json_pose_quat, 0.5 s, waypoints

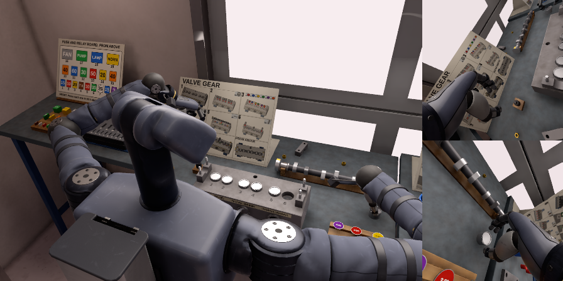R 550 -407 43, 0 -28 -96, 100 1 0, 42, tips 14 18 124, 24 75 125, 6 76 125, -10 40 66, -21 39 59. L 555 229 201, 0 1 -100, -78 63 0, 40, tips 14 -19 124, 24 -75 125, 6 -74 125, -10 -40 66, -21 -39 60. Base. Camera -323 -330 874, 71 39 -58, 43 -90 -8
{"right": {"position": [0.550, -0.407, 0.043], "rotation": [0.101, 0.695, 0.705, -0.100], "gripper": 0.042, "thumb": [0.014, 0.018, 0.124], "index": [0.024, 0.075, 0.125], "middle": [0.006, 0.076, 0.125], "ring": [-0.010, 0.040, 0.066], "little": [-0.021, 0.039, 0.059]}, "left": {"position": [0.555, 0.229, 0.201], "rotation": [0.001, -0.430, 0.903, 0.003], "gripper": 0.040, "thumb": [0.014, -0.019, 0.124], "index": [0.024, -0.075, 0.125], "middle": [0.006, -0.074, 0.125], "ring": [-0.010, -0.040, 0.066], "little": [-0.021, -0.039, 0.060]}, "base": [0.000, 0.000, 0.000]}

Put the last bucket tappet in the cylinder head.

{"right": {"position": [0.550, -0.407, 0.028], "rotation": [0.103, 0.695, 0.705, -0.099], "gripper": 0.014, "thumb": [0.015, 0.026, 0.124], "index": [0.024, 0.069, 0.125], "middle": [0.007, 0.068, 0.125]}, "left": {"position": [0.555, 0.228, 0.201], "thumb": [0.015, -0.020, 0.124]}}
